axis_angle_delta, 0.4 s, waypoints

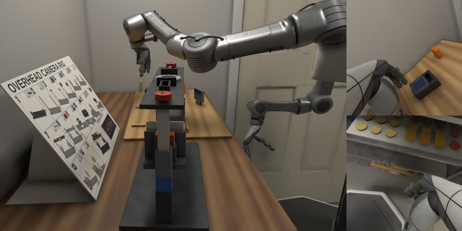R 300 -20 556, -62 1 -78, 73 36 -58, 104, tips 9 -10 133, 25 112 135, 7 113 135, -11 113 131. L 798 235 952, 5 -2 -100, -45 89 -3, 65, tips 12 -10 134, 26 -91 136, 7 -92 135, -11 -43 71. Base. Camera 7 1220 1177, 51 -79 -33, -84 -54 0

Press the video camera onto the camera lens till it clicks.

right position: 0.0 0.0 0.0; thumb: 0.0 0.0 0.0; index: 0.0 0.0 0.0; ring: 0.0 0.0 0.0
left position: 0.1 -8.5 -6.0; rotation: 0.36 0.84 0.40 3.1; gripper: 6.6; thumb: 0.0 0.0 0.0; index: 0.0 0.1 0.0; middle: 0.0 0.0 0.0; ring: 0.0 0.0 0.0
base: 0.0 0.0 0.0
